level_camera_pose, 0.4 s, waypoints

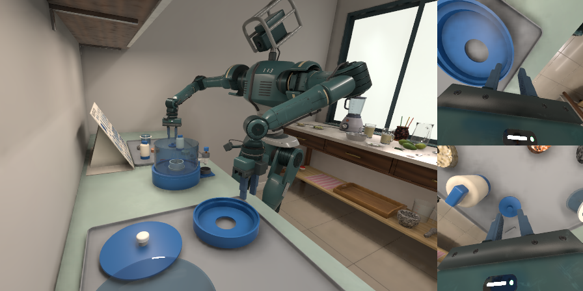R -271 342 1285, 1 100 -1, -100 1 -4, 30. L 110 322 589, 0 100 0, 74 0 67, 36. Base. Camera 407, 2 28 96, 100 -6 0
R432586571501600499400501496030 L528581397500600500574500567036 B500500500

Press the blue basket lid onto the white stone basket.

R432588571501600499400501496030
